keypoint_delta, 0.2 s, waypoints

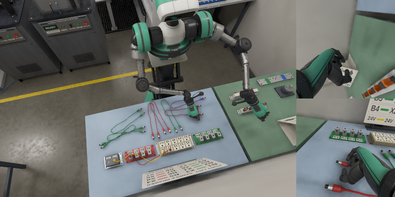R 363 1174 474, 50 86 2, 3 0 -100, 17, tips 17 24 107, 17 69 108, 6 43 74, -10 40 66, -21 39 60. L 752 1037 420, 73 67 12, -16 0 99, 14, tips 17 -26 106, 18 -67 107, 6 -43 74, -10 -40 66, -21 -39 60. Base. Camera 2021, -3 88 47, 100 3 0

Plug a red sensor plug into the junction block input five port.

R499504500500499506501499497t500500500i500500500m501500500r500500499l500500500 L500500500499499504501499496t500500500i500499500m500500501r500500500l500500500 B500500500
